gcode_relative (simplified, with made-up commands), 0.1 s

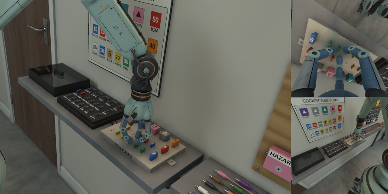R 328 -368 54, 0 0 -100, 27 96 0, 22, tips 0 -19 147, 16 10 147, -16 10 147. Base. Camera -297 -698 552, 80 40 -44, 49 -86 11

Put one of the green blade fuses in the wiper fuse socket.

G4 P0
